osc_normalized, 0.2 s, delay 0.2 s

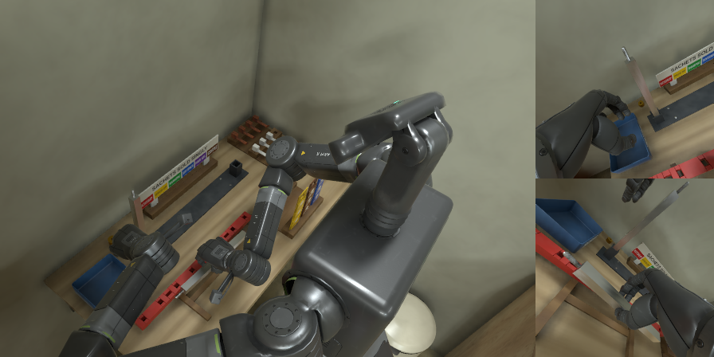R 339 19 81, 20 -16 -97, 98 -1 21, 15, tips 16 31 124, 24 61 125, 6 62 125, -10 41 57, -22 41 53. L 458 147 201, 14 -18 -97, -99 -1 -14, 35, tips 15 -22 124, 24 -72 126, 7 -72 125, -10 -40 66, -21 -39 59. Base. Camera -45 472 1127, 32 -59 -74, -80 -59 11

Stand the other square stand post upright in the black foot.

[0.102, -0.190, 0.186, 0.226, 0.002, 0.001, 0.98, 0.000, 0.000, 0.000, 0.000, 0.000, 0.000, 0.000, 0.000, 0.000, 0.000, 0.000, 0.000, 0.000, 0.000, 0.000, 0.001, -0.002, 0.000, 0.000, 0.000, 0.000, 0.28, 0.000, 0.000, 0.000, 0.000, 0.000, 0.000, 0.000, 0.000, 0.000, 0.000, 0.000, 0.000, 0.000, 0.000, 0.000, 0.000, 0.000, 0.000]
